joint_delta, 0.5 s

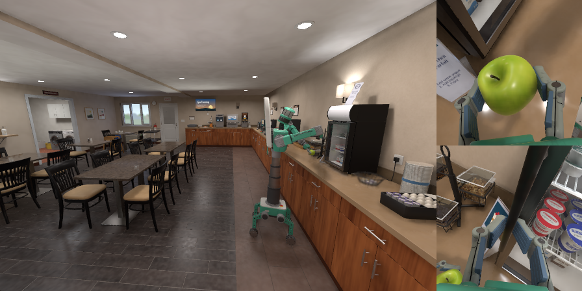R joints 110 -4 79 87 40 49 85, 570 228 1245, 74 57 -37, 61 -79 0, 12. L joints 137 59 17 132 10 12 89, 463 269 1044, 56 -55 -62, -68 -73 3, 64. Torso joints 410. Base. Camera -110 -2111 1556, -28 94 -19, 96 29 0

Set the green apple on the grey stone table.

R492480489454509500490488 L495499503491500493501490 B500500500
